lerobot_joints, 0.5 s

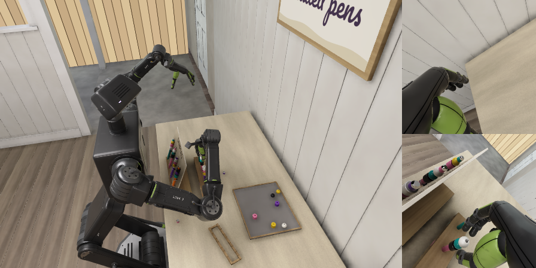R joints 61 16 -56 108 -99 85 161, 360 59 140, 0 0 -100, -16 99 0, 30, tips 16 24 124, 24 70 126, 6 69 125, -10 42 61, -21 39 55. L joints 90 93 -44 117 -88 99 -151, 339 432 347, 0 0 -100, -99 -10 0, 96, tips 15 12 123, 21 -106 124, 4 -106 125, -13 -107 122, -28 -104 102. Torso joints 416. Base. Camera 205 -893 1035, 13 78 -62, 98 -20 -5
{"right_j1.pos": 61.1, "right_j2.pos": 16.0, "right_j3.pos": -56.0, "right_j4.pos": 107.9, "right_j5.pos": -99.1, "right_j6.pos": 85.2, "right_j7.pos": 161.0, "right_grip.pos": 32, "right_thumb_x.pos": 15.5, "right_thumb_y.pos": 24.2, "right_thumb_z.pos": 124.1, "right_index_x.pos": 23.8, "right_index_y.pos": 69.8, "right_index_z.pos": 125.6, "right_middle_x.pos": 6.2, "right_middle_y.pos": 69.2, "right_middle_z.pos": 125.4, "right_ring_x.pos": -9.8, "right_ring_y.pos": 42.1, "right_ring_z.pos": 60.5, "right_little_x.pos": -21.2, "right_little_y.pos": 39.4, "right_little_z.pos": 55.0, "left_j1.pos": 89.5, "left_j2.pos": 93.0, "left_j3.pos": -43.7, "left_j4.pos": 116.5, "left_j5.pos": -87.6, "left_j6.pos": 98.6, "left_j7.pos": -151.3, "left_grip.pos": 100, "left_thumb_x.pos": 15.0, "left_thumb_y.pos": 12.0, "left_thumb_z.pos": 123.1, "left_index_x.pos": 21.1, "left_index_y.pos": -105.7, "left_index_z.pos": 124.2, "left_middle_x.pos": 4.0, "left_middle_y.pos": -106.2, "left_middle_z.pos": 125.3, "left_ring_x.pos": -12.5, "left_ring_y.pos": -106.9, "left_ring_z.pos": 121.5, "left_little_x.pos": -28.1, "left_little_y.pos": -104.4, "left_little_z.pos": 102.2, "t1.pos": 416.3, "forward.pos": 0.0, "left.pos": 0.0, "turn_left.pos": 0.0}

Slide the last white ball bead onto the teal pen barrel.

{"right_j1.pos": 64.0, "right_j2.pos": 17.1, "right_j3.pos": -53.3, "right_j4.pos": 107.3, "right_j5.pos": -95.7, "right_j6.pos": 87.5, "right_j7.pos": 161.7, "right_grip.pos": 31, "right_thumb_x.pos": 15.6, "right_thumb_y.pos": 24.6, "right_thumb_z.pos": 124.2, "right_index_x.pos": 23.4, "right_index_y.pos": 69.4, "right_index_z.pos": 125.7, "right_middle_x.pos": 6.1, "right_middle_y.pos": 69.8, "right_middle_z.pos": 124.7, "right_ring_x.pos": -9.8, "right_ring_y.pos": 40.1, "right_ring_z.pos": 65.5, "right_little_x.pos": -21.5, "right_little_y.pos": 39.3, "right_little_z.pos": 59.0, "left_j1.pos": 89.6, "left_j2.pos": 93.0, "left_j3.pos": -43.6, "left_j4.pos": 116.5, "left_j5.pos": -87.6, "left_j6.pos": 98.7, "left_j7.pos": -151.2, "left_grip.pos": 100, "left_thumb_x.pos": 15.0, "left_thumb_y.pos": 11.9, "left_thumb_z.pos": 123.1, "left_index_x.pos": 21.1, "left_index_y.pos": -105.6, "left_index_z.pos": 124.2, "left_middle_x.pos": 3.9, "left_middle_y.pos": -106.2, "left_middle_z.pos": 125.3, "left_ring_x.pos": -12.6, "left_ring_y.pos": -106.9, "left_ring_z.pos": 121.5, "left_little_x.pos": -28.2, "left_little_y.pos": -104.4, "left_little_z.pos": 102.2, "t1.pos": 416.3, "forward.pos": 0.0, "left.pos": 0.0, "turn_left.pos": 0.0}
